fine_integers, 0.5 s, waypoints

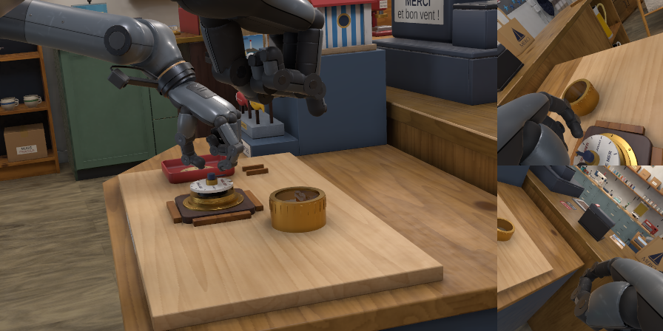R 516 -193 1085, 8 3 -100, 92 37 8, 0, tips 35 77 95, 30 110 120, 6 40 65, -13 38 60. L 554 286 922, 2 -3 -100, -74 67 -4, 16, tips 17 -24 108, 26 -69 109, 6 -43 74, -13 -40 66. Camera 383 -698 1195, 22 94 -26, 97 -24 -7
51632,-19283,108490,17298,25630,1085,0,3532,7698,9461,2953,10993,12029,560,4024,6475,-1304,3790,5981,55416,28627,92243,-12650,28646,-585,1612,1702,-2356,10783,2600,-6913,10860,560,-4323,7390,-1313,-4030,6575

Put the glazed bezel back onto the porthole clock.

51630,-19296,108492,17298,25629,1087,0,3528,7698,9452,2987,10994,12026,560,4026,6466,-1254,3725,6040,55432,28642,93256,-12654,28649,-571,3286,1700,-960,11434,2705,-8316,11624,560,-4328,7397,-1314,-4059,6624
